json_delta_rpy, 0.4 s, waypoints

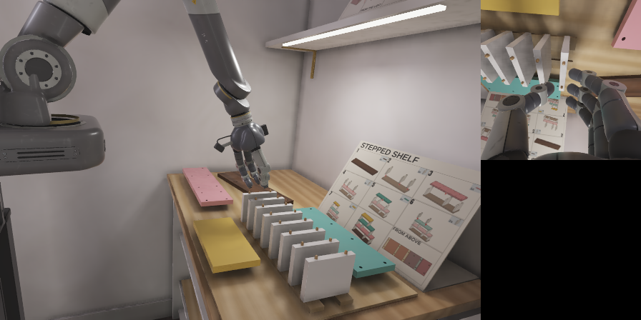R 588 -25 154, 33 -14 -93, 16 98 -9, 23, tips 0 -24 175, 30 22 178, 0 22 178, -30 22 178. Base. Camera 122 -715 419, 48 84 -25, 88 -48 6

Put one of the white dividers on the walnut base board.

{"arm": {"position": {"x": 0.3, "y": 1.4, "z": -43.9}, "thumb": {"thumb_x": 0.0, "thumb_y": -0.4, "thumb_z": 0.1}, "index": {"index_x": 0.0, "index_y": -0.3, "index_z": -0.5}, "middle": {"middle_x": 0.0, "middle_y": 0.6, "middle_z": -0.2}, "ring": {"ring_x": 0.0, "ring_y": 0.6, "ring_z": -0.2}}, "base": {"forward": 0.2, "left": 0.0, "turn_left": 0.0}}
